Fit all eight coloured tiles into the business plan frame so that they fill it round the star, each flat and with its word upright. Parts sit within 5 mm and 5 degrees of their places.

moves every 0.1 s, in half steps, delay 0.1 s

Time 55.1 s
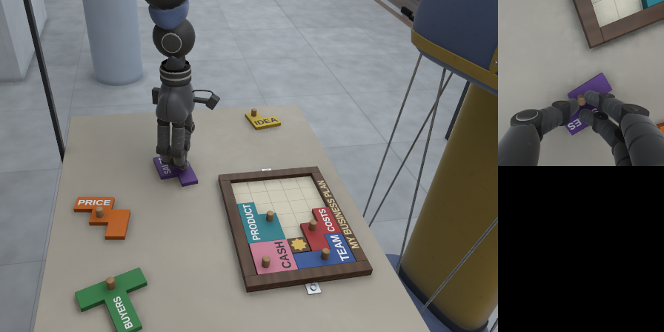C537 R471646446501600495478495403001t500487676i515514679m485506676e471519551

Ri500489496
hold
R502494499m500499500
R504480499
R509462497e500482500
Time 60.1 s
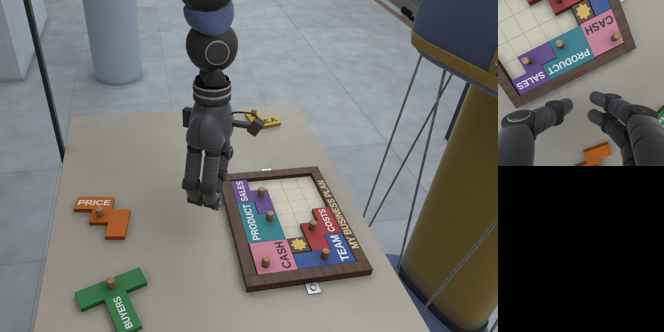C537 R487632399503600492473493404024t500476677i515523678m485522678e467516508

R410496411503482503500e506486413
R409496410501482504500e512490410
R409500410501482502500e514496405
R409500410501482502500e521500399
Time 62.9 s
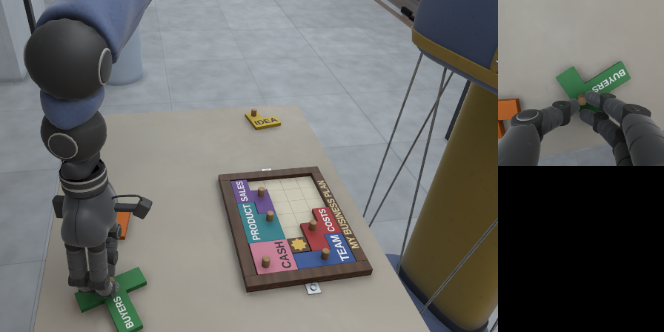C537 R452646365502600495495495400001t500487676i515515678m485507676e475520468

hold
R504494499t500507497i500490496
R504482499
R508464504
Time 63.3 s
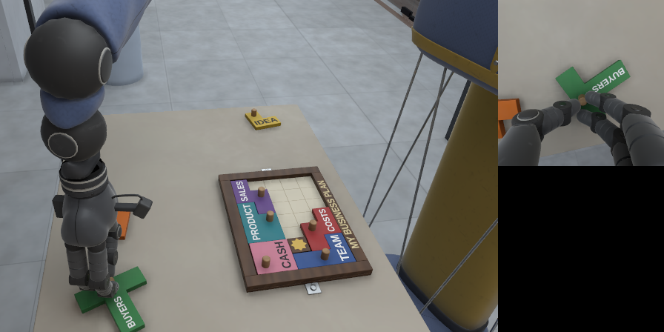C537 R452644365502600495495495400000t500488676i515515678m485504675e475520469

R523442523500502500500
R546430545499506498500
R568444569497510499500
R583472582497514499500e476492596
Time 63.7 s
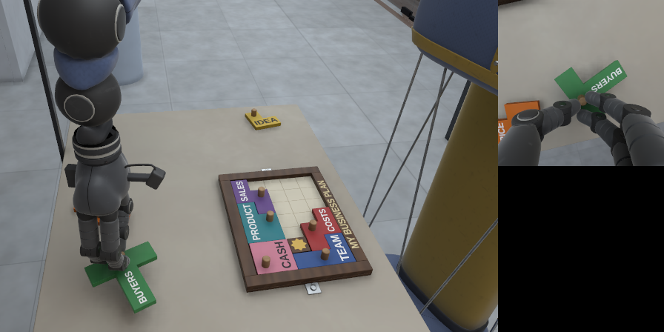C537 R460633373502600494491494401000t500488676i515515678m485504675e471514482

R589492591499516496500e479502595
R591496590499516496500
R592500590499514496500
R592500590499514496500e492516584
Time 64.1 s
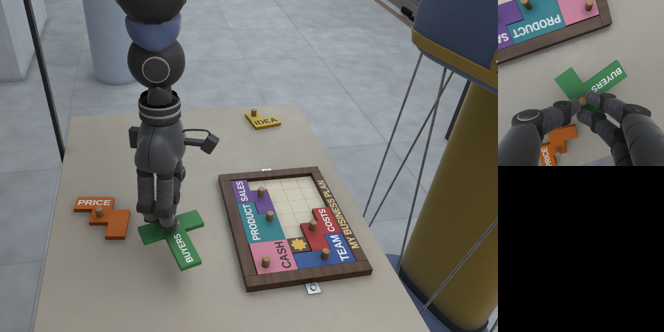C537 R478632392502600491480492402000t500488676i515515678m485504675e467515503

R594502593499516496500e496514587
R593500592499516496500e498510582
R593500592499514496500e501516578
R591498590499514498500e502512576
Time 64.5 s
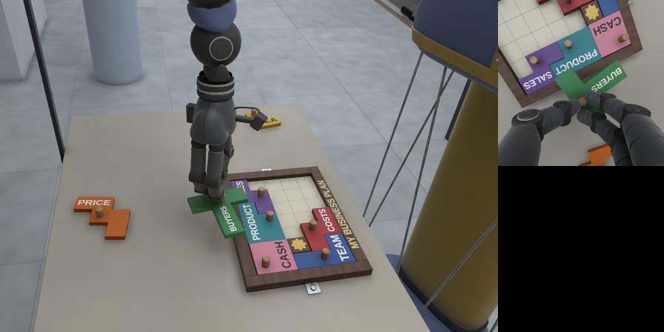C537 R495632409502599489470491405000t500488676i515515678m485504675e467516516

R590498589499514498500e505512571
R587502585499514496500e508516567
R577512576499512496500e508522563
R564526564499510498500e508532550
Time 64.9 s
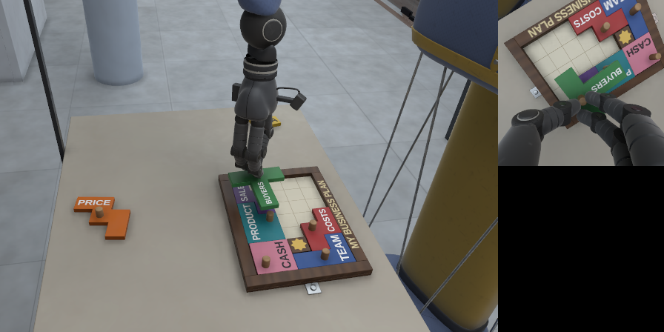C537 R513632428502599487460489409000t500488676i515515678m485504675e468518531

R543530542e507532531
R525530523501504497500e505524519
R514520508i500489496e504518511
R507510502e502508510
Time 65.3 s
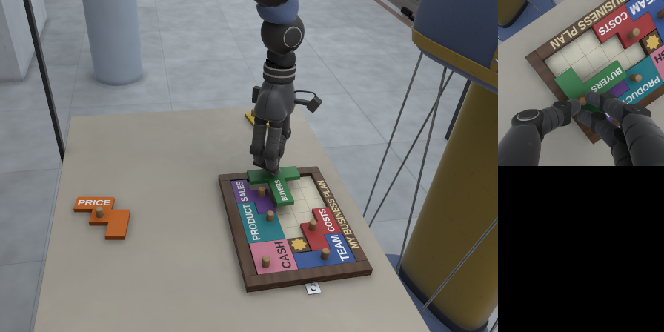C537 R521639436502599487456489411000t500488676i515515678m485504675e469525537

Re502506510
R502498499
hold
hold
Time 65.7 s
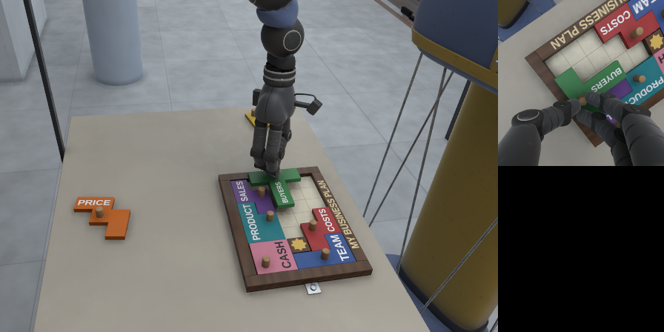C537 R521640436502599487456490411000t500488676i515515678m485504675e469525537

hold
R504502499498502501500
R502508499496502501500
R503510501
R502508499
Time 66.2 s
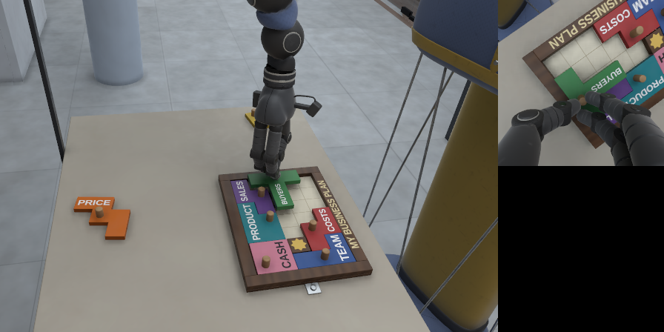C537 R521641436502599486456488411000t500488676i515515678m485504675e469526538

R504508499
R502508499
R500508500
R497506503
